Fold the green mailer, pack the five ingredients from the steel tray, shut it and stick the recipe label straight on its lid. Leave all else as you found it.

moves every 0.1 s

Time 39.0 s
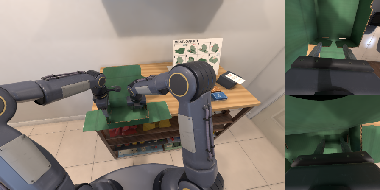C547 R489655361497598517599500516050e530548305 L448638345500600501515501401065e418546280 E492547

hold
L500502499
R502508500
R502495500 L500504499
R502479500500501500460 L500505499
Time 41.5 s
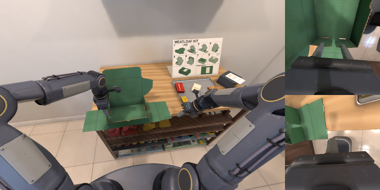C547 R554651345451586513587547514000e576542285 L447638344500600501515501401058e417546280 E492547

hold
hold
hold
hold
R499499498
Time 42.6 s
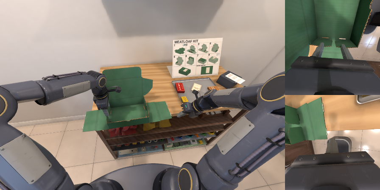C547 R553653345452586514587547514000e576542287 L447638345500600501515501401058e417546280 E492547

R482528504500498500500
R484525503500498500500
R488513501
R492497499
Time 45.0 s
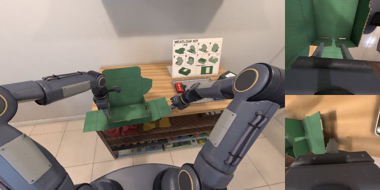C547 R541655362451586512587547516000e571548301 L447638345500600501515501401058e417546280 E492547

R484486521
R482472504501500500520e488489489
R481462496
R479457495500500500540
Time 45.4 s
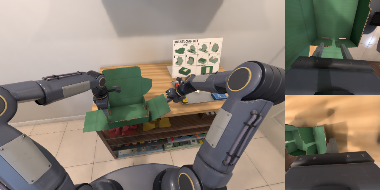C547 R534644367451586513587547516000e567545298 L447638345500600501515501401058e417546280 E492547

R478462496500500501500
R475469495500500502540
R472476495501501504540
R471484495502502505540
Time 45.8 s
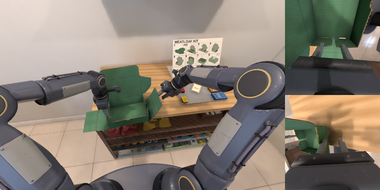C547 R523631365449585513586549516046e565540291 L447638345500600501515501401058e418546280 E492547

R469493494503503506538
R468500494505504507529
R468507494507504507500
R470513494508505504486
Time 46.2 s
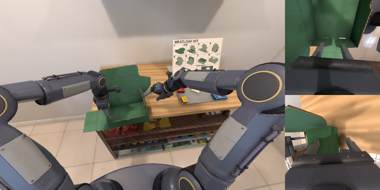C547 R509630363442578522581556515090e565540289 L447638345500600501515501401058e418546280 E492547

R473516494510506496500
R477515494511505489471
R480515495512504486500
R485517496511504485481
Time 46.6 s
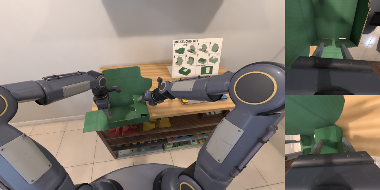C547 R499637361454579540588544516061e557538288 L448638345500600501515501401058e418546280 E492547

R493519498511503485500
R498520499510502484494
R501521499509501484500
R502518500509501484495
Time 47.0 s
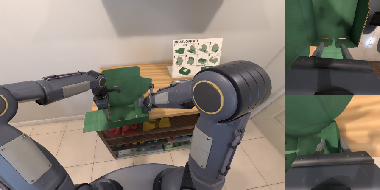C547 R498645360474580554596519518049e534537284 L448638345500600501515501401058e418546280 E492547

R504515500506501485500
R504512501503500487490
R507506501501500492500
R506503501500500497490
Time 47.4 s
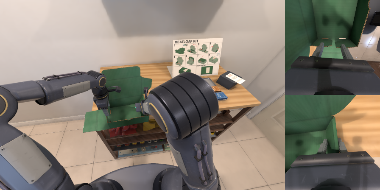C547 R500649361488579560598501518034e516540279 L448638345500600501515501401058e418546280 E492547

R508500501500500499490
R507498501500501499490
R507497501499501499490
R507498500499501498490
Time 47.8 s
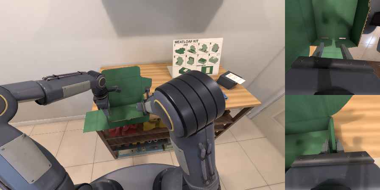C547 R502648361487579560598502519020e520539280 L448638345500600501515501401058e418546280 E492547

hold
hold
hold
R503501500500501498492
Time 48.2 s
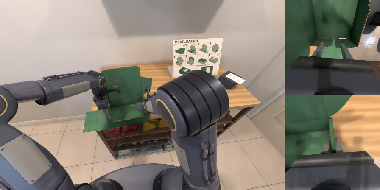C547 R502648361487579560598502519016e520539280 L448638345500600501515501401058e418546280 E492547

R503501500500501498492
R501500500500501498495
R501500500499501499495
hold
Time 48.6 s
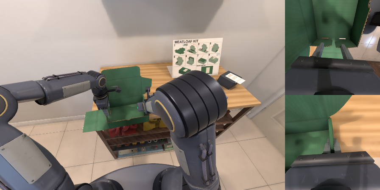C547 R503648361488579560598500520009e519539279 L448638345500600501515501401058e418546280 E492547

hold
R501506500499502499508
R501511500
R501514500
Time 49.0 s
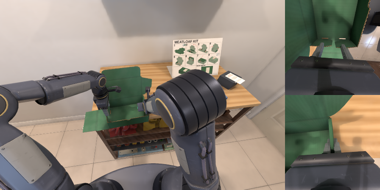C547 R502648362488579560598500520009e519539281 L447639345500600501515501401058e418547281 E492547

R501518500
R501520500499502500508
R501515500
R501512501501502499500
